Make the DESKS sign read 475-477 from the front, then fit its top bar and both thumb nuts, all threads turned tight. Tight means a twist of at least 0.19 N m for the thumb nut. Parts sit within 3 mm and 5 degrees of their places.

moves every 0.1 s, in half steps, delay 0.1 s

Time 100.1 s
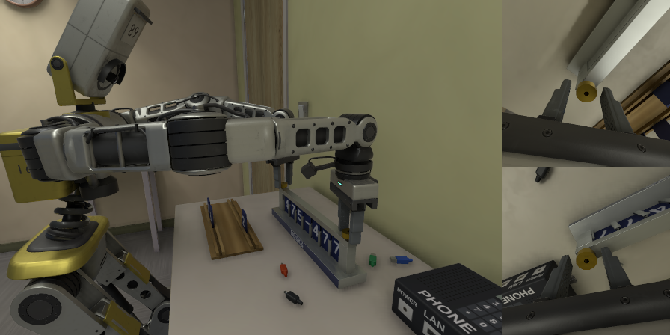C514 R547572369500600500490500600042e481515340 L524571451500600500426500433042e457506476

R500498500500524500500e500490503 L500500500500524500500
R500500500500572500500 L500500500500574500500
R500500500500574500500 L500500500500574500500
R500500500500552500500 L500500500500552500500
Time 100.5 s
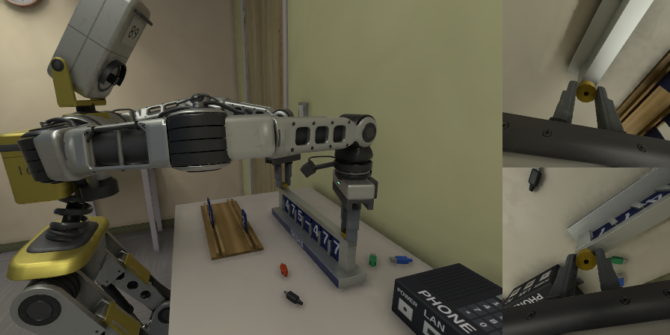C514 R547572369500600500515500599027e481513340 L524571451500600500412500453026e457506476

R500500500500540500500 L500500500500540500500
R500500500500536500500 L500500500500536500500
R500500500500536500500 L500500500500536500500
R500500500500540500500 L500500500500540500500
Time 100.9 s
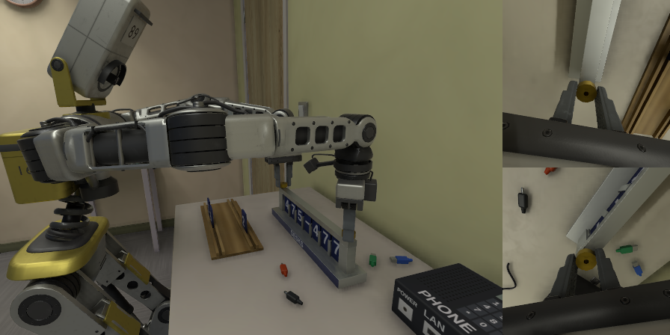C514 R547572369500600500544500590027e481513340 L524571451500600500402500482026e457507477

R500500500500566500500 L500502500500566500500
R500500500500594500500 L500502500500594500500
R500500500502606501500 L500502500500606500500
R500500500502608501500 L500502500500608500500
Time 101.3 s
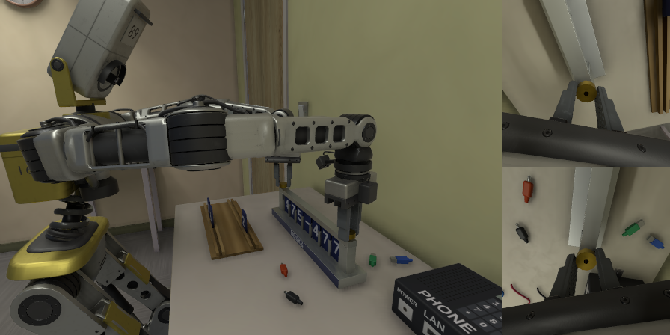C514 R547572369500600500585500553027e481513340 L524571451500600500407500536026e457508478

R500500500500610500500 L500502500500610500500
R500500500500606500500 L500502500502604501500
R500500500500580500500 L500502500502580501500
R500500500500552500500 L500502500500552500500
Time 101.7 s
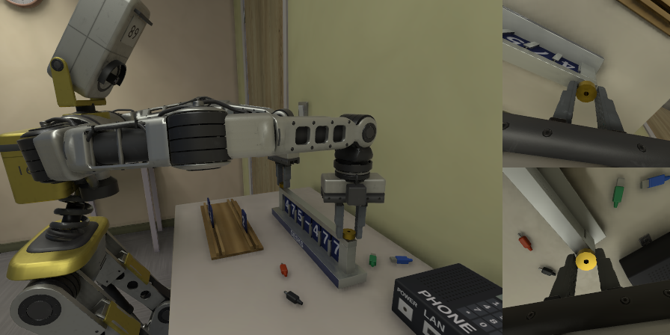C514 R547572369500600500598500479027e481513340 L524571451500600500458500591026e457509479

R500500500500538500500 L500502500500538500500
R500500500500536500500 L500502500500536500500
R500500500500536500500 L500502500500536500500
R500500500500536500500e502494501 L500502500500536500500
